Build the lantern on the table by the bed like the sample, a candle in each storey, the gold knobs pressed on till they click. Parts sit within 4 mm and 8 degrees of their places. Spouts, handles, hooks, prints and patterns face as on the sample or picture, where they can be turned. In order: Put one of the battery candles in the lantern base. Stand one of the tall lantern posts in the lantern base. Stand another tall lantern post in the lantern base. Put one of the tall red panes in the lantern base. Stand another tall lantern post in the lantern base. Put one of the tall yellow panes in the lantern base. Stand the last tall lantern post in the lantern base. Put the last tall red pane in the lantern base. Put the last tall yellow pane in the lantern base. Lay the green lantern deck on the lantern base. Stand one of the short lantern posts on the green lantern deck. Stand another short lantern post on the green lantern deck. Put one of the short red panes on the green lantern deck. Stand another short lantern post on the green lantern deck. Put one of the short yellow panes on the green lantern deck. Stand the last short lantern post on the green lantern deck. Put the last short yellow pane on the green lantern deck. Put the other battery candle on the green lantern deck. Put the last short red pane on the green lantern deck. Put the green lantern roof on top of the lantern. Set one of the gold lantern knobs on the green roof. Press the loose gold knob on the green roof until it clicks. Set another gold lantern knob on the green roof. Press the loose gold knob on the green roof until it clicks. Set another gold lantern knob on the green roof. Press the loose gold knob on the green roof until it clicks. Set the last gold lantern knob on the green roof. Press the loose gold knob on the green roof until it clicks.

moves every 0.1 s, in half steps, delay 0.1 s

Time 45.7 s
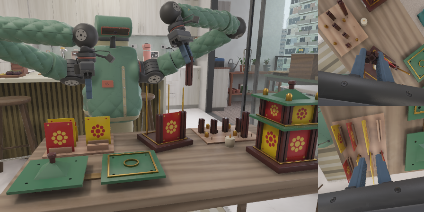C513 R432540457500600500525500403020e307479477 L528505479535589471436500423020e604460577

R403540494500508502500 L388480498500532500500e457464445
R418550496500506502500 L388482498500532502500e455466444
R437554496500504500500 L390482497500530502500e455468444
R465546499 L401490499500528500500e455474445
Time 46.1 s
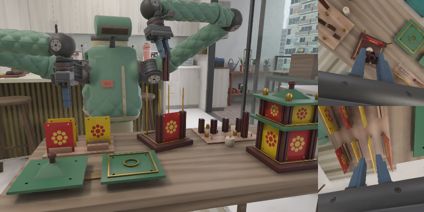C513 R415549455500600500521500402020e292487485 L504501479527589464420500440020e595452567

R484536500500502500500 L413500500498526500500e460482450
R499518502 L442512500500518502500e474492461
L469518502500510502500
R503500503 L490514502
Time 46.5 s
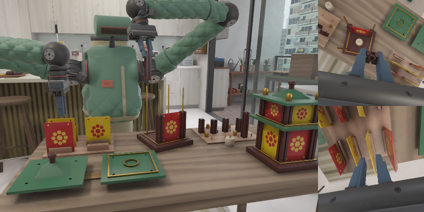C513 R413554455501600500520500402020e290490485 L490503478522589461413500451020e589450559

hold
L501500504
hold
hold
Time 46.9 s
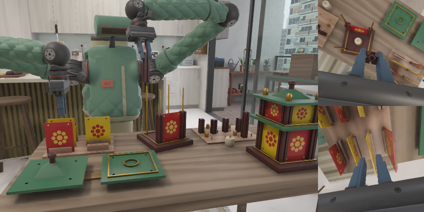C513 R412554455501600500520500402020e290490485 L490503478522589461412500452020e589450559

hold
R503502503 L505502503
R505500503 L505504505
R505500503
L503502503
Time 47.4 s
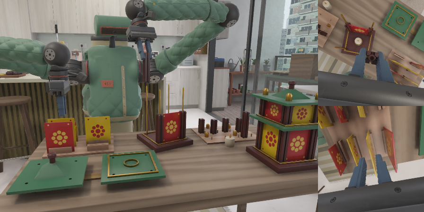C513 R413554455501600500520500402020e291490485 L491503478522589461412500452020e590450559

hold
L500500502
R502504501 L500504502
R500516502 L500516502
R500528502 L502528501
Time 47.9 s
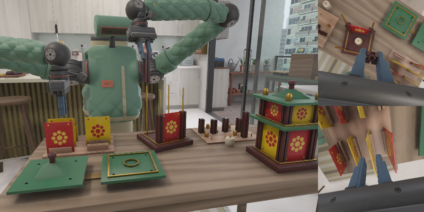C513 R413555455501600500520500402020e291490485 L490504478522589461412500452020e590451559

R500534502 L502534501
R500534502 L501540504
R500526502 L501556504e501516481
R500518502 L501574504e500522477
